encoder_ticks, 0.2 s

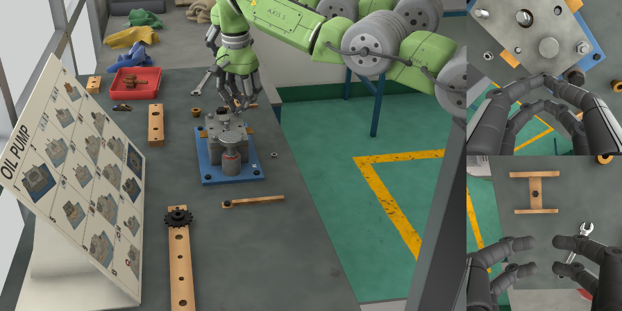R joints 33 -11 87 39 116 152 83, 445 -432 110, 0 0 -100, 100 1 0, 18, tips 18 -17 131, 18 17 130, -18 17 130, -18 -17 130. L joints -43 16 71 16 52 -130 -131, 450 -174 93, -6 -7 -100, 74 -67 0, 0, tips 18 6 146, 18 -7 147, -18 -5 146, -18 5 146. Torso joints 815. Base. Camera 584 834 606, -10 -84 -54, -99 12 -2
2421,1919,3033,2497,3369,3783,2989,18,18,-17,131,18,17,130,-18,17,130,-18,-17,130,1563,2231,2857,2236,2645,568,553,0,18,6,146,18,-7,147,-18,-5,146,-18,5,146,815,0,0,2048

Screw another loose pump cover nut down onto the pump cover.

2422,1919,3033,2496,3370,3783,2988,18,18,-17,131,18,16,130,-18,17,131,-18,-16,131,1564,2224,2872,2224,2630,601,656,0,18,11,146,18,-10,147,-18,-11,147,-18,10,147,815,0,0,2048
